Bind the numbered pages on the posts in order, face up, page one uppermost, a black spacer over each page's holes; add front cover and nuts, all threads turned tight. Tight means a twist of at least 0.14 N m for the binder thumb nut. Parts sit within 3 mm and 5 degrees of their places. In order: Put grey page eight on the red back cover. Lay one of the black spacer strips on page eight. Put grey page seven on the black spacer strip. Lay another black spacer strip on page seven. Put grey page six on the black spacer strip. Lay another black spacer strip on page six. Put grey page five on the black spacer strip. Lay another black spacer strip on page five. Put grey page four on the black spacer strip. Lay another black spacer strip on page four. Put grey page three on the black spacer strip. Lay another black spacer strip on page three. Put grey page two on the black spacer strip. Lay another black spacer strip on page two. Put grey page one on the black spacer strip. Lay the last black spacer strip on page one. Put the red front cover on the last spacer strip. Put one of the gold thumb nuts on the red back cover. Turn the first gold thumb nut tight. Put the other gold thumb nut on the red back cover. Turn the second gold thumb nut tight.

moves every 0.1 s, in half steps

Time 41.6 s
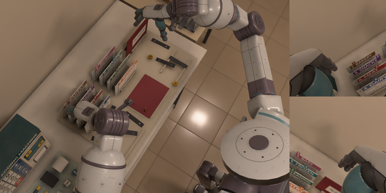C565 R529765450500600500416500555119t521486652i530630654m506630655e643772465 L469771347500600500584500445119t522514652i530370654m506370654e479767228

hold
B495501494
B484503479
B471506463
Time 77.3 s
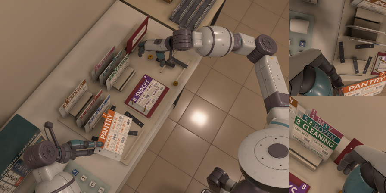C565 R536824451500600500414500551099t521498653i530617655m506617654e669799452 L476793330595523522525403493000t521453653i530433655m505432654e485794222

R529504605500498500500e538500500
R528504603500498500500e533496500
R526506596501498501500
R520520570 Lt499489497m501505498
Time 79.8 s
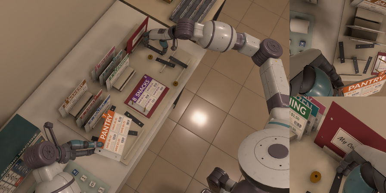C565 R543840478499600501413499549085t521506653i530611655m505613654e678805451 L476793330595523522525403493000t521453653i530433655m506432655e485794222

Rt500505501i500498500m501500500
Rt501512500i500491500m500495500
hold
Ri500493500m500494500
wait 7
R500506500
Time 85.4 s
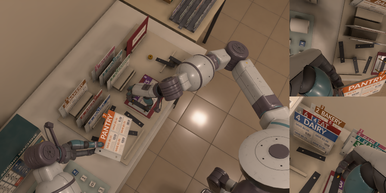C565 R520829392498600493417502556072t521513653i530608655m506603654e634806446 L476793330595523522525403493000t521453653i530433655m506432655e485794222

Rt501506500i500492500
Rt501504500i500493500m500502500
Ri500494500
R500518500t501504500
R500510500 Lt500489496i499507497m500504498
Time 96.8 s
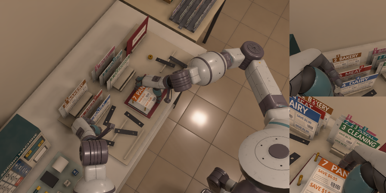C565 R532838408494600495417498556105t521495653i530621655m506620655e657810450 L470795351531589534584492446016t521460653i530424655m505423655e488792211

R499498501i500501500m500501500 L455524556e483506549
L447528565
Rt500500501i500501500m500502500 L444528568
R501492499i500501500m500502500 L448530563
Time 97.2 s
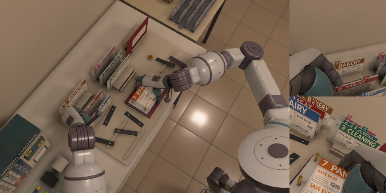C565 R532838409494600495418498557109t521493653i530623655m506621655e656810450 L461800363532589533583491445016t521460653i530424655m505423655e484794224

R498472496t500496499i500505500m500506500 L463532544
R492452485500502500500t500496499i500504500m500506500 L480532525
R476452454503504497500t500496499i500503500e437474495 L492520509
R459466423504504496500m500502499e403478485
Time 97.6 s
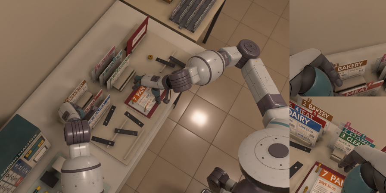C565 R530831405494600495418498558119t521489653i530628654m506627655e650807449 L456806370532589533583491445016t521460653i530424655m505423655e483797230

R449480408505504494500e383482475
R447486406505506494500e381482468
R450486409505506494500e382482461
R453488415504506496500e393484457
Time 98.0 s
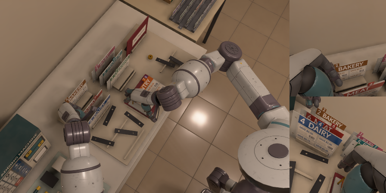C565 R517826383499600499421499561118t521488652i530626655m506628654e625803443 L455806370531589534583491446016t521460653i530424655m505423655e483797230

R466504437503504497500e425494467
R480518463501502499500
R494520486
hold
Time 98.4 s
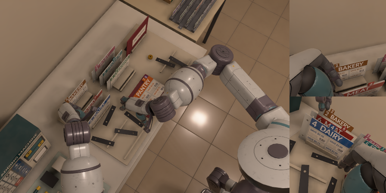C565 R514829376500600500422500563118t521488652i530626655m506628654e614803438 L455806370531589534583491446016t521460653i530424655m505423655e483797230

hold
hold
Rt500503501i500501500m500498500 L497516500e501500496
R500502500t500507501i500497500m500494500 L496534504e503508494
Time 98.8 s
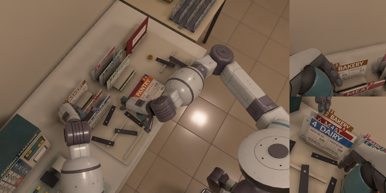C565 R514829376500600500422500563118t521489653i530626655m506628654e614803438 L455807369531589534584491446016t521460653i530424655m505423655e483797229

R499518501i500493500 L497542503e503512494
R499534501t500504500i500496500m500494500 L499542501
R500542503t500503499i500497499m500495500 L500540500
R500540500t500501500i499500500m500499500 L501536501
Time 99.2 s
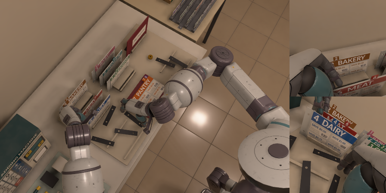C565 R514835376500600500422500563103t522496653i530620655m506620654e615806438 L455816370531589534583491446016t521460653i530424655m505423655e484800228

R500536500t500506501i500496501m500498501 L500520500
R500528500t500501500i500499500m500499500
R500516500t500504500i500497500m500498500 L501500499
Rt500508500i500496500m500497500
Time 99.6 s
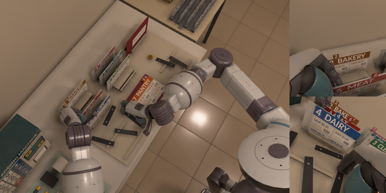C565 R514840376499600500422499563098t521500653i530617655m506619654e616810438 L455819370531589534584491446016t521460653i530424655m505423655e484801228

Rt500499500i500501500m500499501
Rt500497500m500498501
hold
Rt500497499m500498500
Rt500503500i500498500m500496500 Lt500496500i500503500m500504500
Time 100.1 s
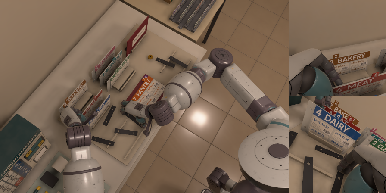C565 R513840376499600501422499563100t521498653i530618655m506619654e616810438 L455819370531589534584491446016t521460653i530424655m505423655e484801228

Rt500507500i500495500m500493500 Lt500494500i500505500m500505500
Rt500511500i500492499m500489500 Li500505500m500505500
Rt500512500i500490499m500487500 Lt500495500i500505500m500505500
Rt500505500i500496500m500489500 Lt500496500i500505500m500505500
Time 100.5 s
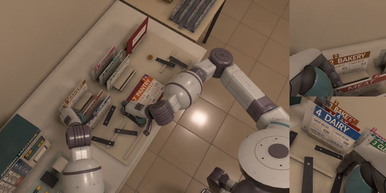C565 R513840376499600501422499563085t521506653i530610654m505613654e616810438 L455819370531589534584491446005t521454653i530429655m505429655e484801228

Rt500505500i500495500m500499500 Lt500496500i500505500m500503500
Rt500503500m500499500 Lt500499499i500501499
Rt501508500i500494500m500497500 Lt501494498i500502499m501503499
Rt501513500i500491500m500495500 Lt501489497i500505498m501504498
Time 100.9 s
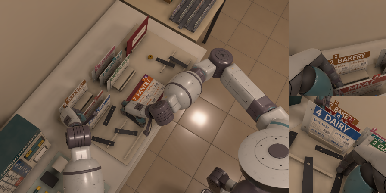C565 R513840376499600500422499563084t521507653i530609654m505613654e616810438 L455819370531589534584491446002t521454653i530432654m506431655e484801228

Ri500490500 Lt501487496i500507498
Lm500505497
Li500507497m500506497
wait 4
L499490501
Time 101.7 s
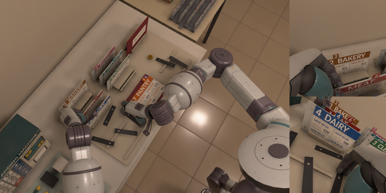C565 R513840376499600500422499563083t521507653i530609654m505613654e616810438 L455819370531589534584492446000t521452653i530433654m506431655e484801227

L499472501
L500448500
R503504500 L500422500e494466516
R503494500 L499404501e493458520
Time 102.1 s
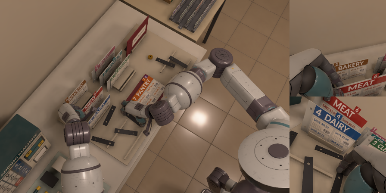C565 R513840376499600500422499563083t521507653i530609654m505613654e616810438 L455808370531589534584492446000t522452653i530432654m506432654e483798229

R500478500 L499394501e493456523
R500452506e496468504 L503400494497498494500
R505428515500498500500e505454510 L506410481494496486500
R514426535500492500500 L514434472489494476500
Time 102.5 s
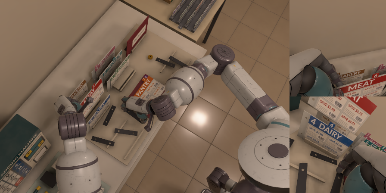C565 R514831378499600500422499562083t521507653i530608654m505612654e616804439 L455787368535588533584486447000t522452653i530432654m506432654e482788235

R523442561499488499500 L515466465487494469500
R525466568499488499500 L515494465486494468500
R517492553500490500500 L515508465484492467500
R510506528500494500500 L516514461484492467500
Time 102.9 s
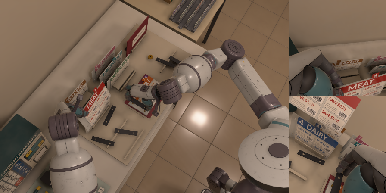C565 R519823390500600500416500555083t521507653i530608654m505612654e627801444 L461783360555580526580460455000t522452653i530432654m506432654e482785236

L516516458486492465500
R500500500 L516518458486492465500
L516518461484492467500
L516518461484492467500
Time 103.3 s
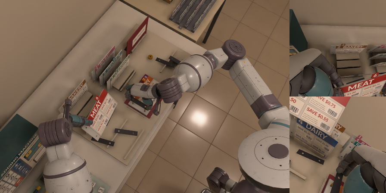C565 R519823391500600500416500555083t521507653i530608654m505612654e629801445 L464786352569568522571439464000t522452653i530432654m506432654e482787234

L516520461484492467500
L518520459484494467500e502504486
L518520459486494465500
L518518459486492465500
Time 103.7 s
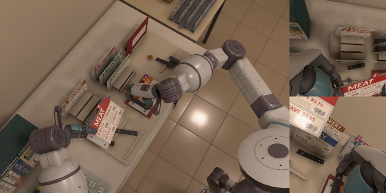C565 R519823391500600500416500555083t521507653i530608654m505612654e629801445 L469789342585549520553418477000t522452653i530432654m506432654e483788230

L519520461484492467500
L519520461484492467500
L519522461486494468500
L515518465489494471500
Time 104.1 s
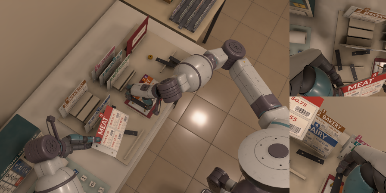C565 R519823391500600500416500555083t521507653i530608654m505612654e629801445 L474792334593531521534406489000t522452653i530432654m506432654e484792225

L513514474489496476500
L508508483492498485500
L504506493
hold
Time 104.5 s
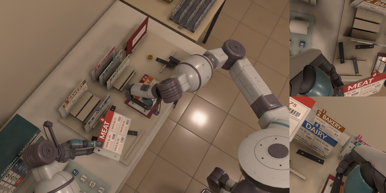C565 R519823391500600500416500555083t521507653i530608654m505612654e629801445 L475793330595523521525403494000t522452653i530432654m506432654e485794223

hold
hold
R501504501
R501510501500502500500
R501512501e504500501
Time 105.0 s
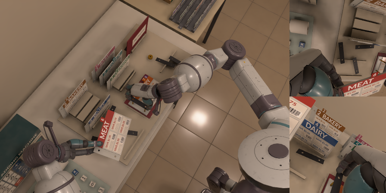C565 R519824391500600500417500555083t521507653i530608654m505612654e629802445 L475793331595523521525403494000t522452653i530432654m506432654e485794223

R500512500
R500512500
R500514500
R500514503
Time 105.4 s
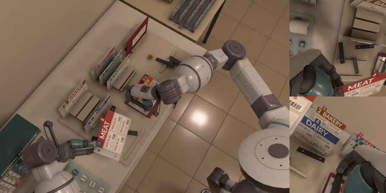C565 R519827391500600500417500555083t521507653i530608654m505612654e630803445 L475793331595523521525403494000t522452653i530432654m506432654e485794223

R500516503
R501512499
R501506493
R501510496
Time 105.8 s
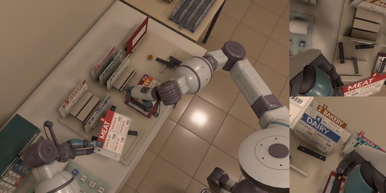C565 R519829391500600500417500556083t521506653i530608654m505612654e630804445 L476793331595523521525403494000t522452653i530432654m506432654e485794223

R499514501
R500510503
hold
hold
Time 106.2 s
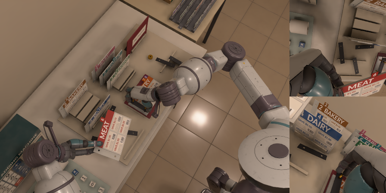C565 R519831391500600500417500555083t521506653i530608654m505612654e630805444 L475793331595523521525403494000t522452653i530432654m506432654e485794223

hold
R500512500
R500522500
R500528500
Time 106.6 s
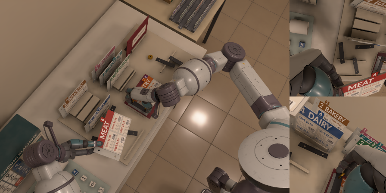C565 R519834391500600500417500555083t521506653i530608654m505612654e631807444 L475793331595523521525403494000t522452653i530432654m506432654e485794223

R500526500
R500516500e504502501
hold
R500500500
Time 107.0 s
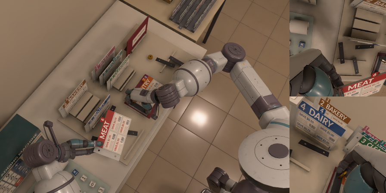C565 R519837391500600500417500556083t521506653i530608654m505612654e632808444 L475793331595523521525403494000t522452653i530432654m506432654e485794223

hold
hold
Rt501505502i500498502m500501501
R500498500t501492502i500511502m500511501
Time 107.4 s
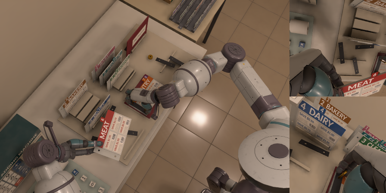C565 R519837391500600500417500555083t521507654i530608656m505613655e632808444 L475793331595523521525403494000t522452653i530432654m506432654e485794223

Rt500481499i500521499m500515500
R500498500t500480497m501515499
Ri500510497
R500492500i500503499
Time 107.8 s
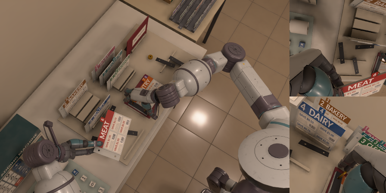C565 R519836391500600500417500555119t521488652i530629654m506629654e631807444 L475793331595523521525403494000t522452653i530432654m506432654e485794223

R500470500m500501500
R500442500
R500414500e485452502
R500396500e479440500
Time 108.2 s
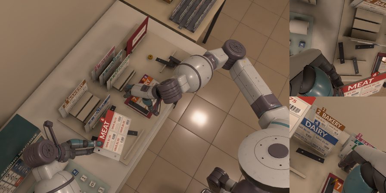C565 R519825391500600500417500555119t521486652i530630654m506630654e630802445 L475793331595523521525403494000t522452653i530432654m506432654e485794223

R500388500e479436497
R500388497501498501500e480438495 L503498503501498499500
R501392490503494506500e490442499 L517502520t502488496i499508497
R505402483505488513500 L532504542501500501500
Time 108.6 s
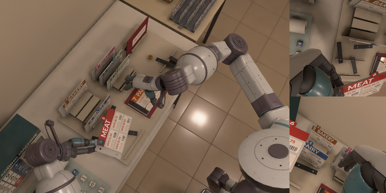C565 R519799390497600501415496553119t521486652i530630654m506630654e626789444 L478793333595523522525403493000t522452653i530432654m506432654e485794223

R509424475508482521500 L549502566
R511454470508478526500 L558502579503500503500e491500540
R511478467507476528500 L562502583e491498543
R510490468508478526500 L561502582504498501500
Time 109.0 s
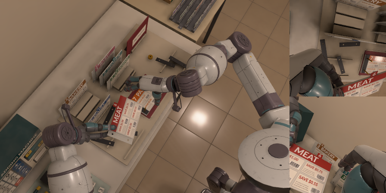C565 R521789384480598505411480540119t521486652i530630654m506630654e630787446 L488794348595524522526404492000t522452653i530432654m506432654e483794232

R505496480506486517500 L561502582
L556502578503500503500
L546502563
R500504500499498501500 L532502545
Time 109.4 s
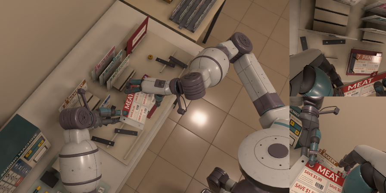C565 R521789382472596507410472533119t521486652i530630654m506630654e632789447 L501794365594525522528404490000t522452653i530432654m506432654e481796243

R497516489502490510500 L517502523501498499500
R493532478505484518500 L507500507
R489546482505486515500
R484548494e510536501
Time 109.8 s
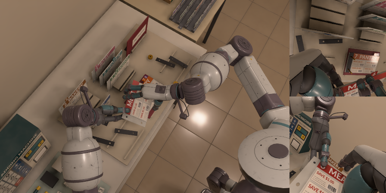C565 R519794378463593507411463525119t521486652i530630654m506630654e635797447 L503794367594525523527404490000t522452653i530432654m506432654e481796245

R489532501500498503500e504518498
Re507506501
hold
hold
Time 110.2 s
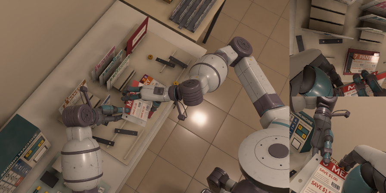C565 R518798378462592507411462524119t521486652i530630654m506630654e636799447 L503794367594525523527404490000t522452653i530432654m506432654e481796245

R497500500498502496500t500507501i500498500m500498500
R493496502498504493500t500510501i500495501m500494500 Lt500488496m500504498
Rt500509501i500493501m500491500
Rt500501500m500490500
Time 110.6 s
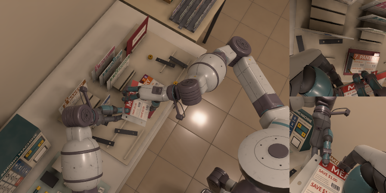C565 R517798379465593507410465526110t521492652i530622656m506623654e634798447 L502795366594524523527404490000t522452653i530432654m505432654e481796245

Rt500501501i500506498m500495500
Rm500495500
Rt500508502i500505499m500499500
R500500500t500513502i500499500m500498500
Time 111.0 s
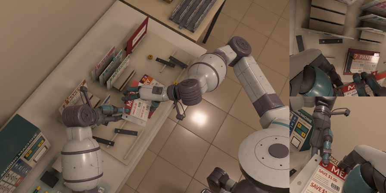C565 R517798379465593507410464526110t521492653i530624655m506620654e634798447 L503794367594524523527404490000t522452653i530432654m505432654e481796245

Rt500517502i500496501m500496500
Rm500494500
Rt501509502m500494501
Rt500502500i500499500m500498500
Rt500499500i500501500m500501500
Rt500499500
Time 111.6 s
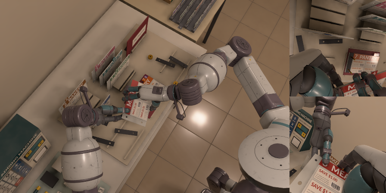C565 R517798379465593507410464526110t521493653i530624655m506622654e635798447 L502794367594524523527404490000t522452653i530432654m505432654e481796245

R500502500i500501500m500501500
Rt500500501i500501500m500501500
Rt500498500i500502499m500503500
Rt501494498i500503499m500508500
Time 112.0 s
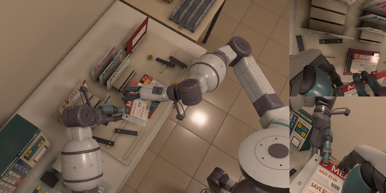C565 R517798379465593507410464526113t521490653i530623655m506625654e635798447 L503794367594524523527404490000t522452653i530432654m505432654e481796245

Rt501494498i500505498
Ri500507498
Rt500499500
hold
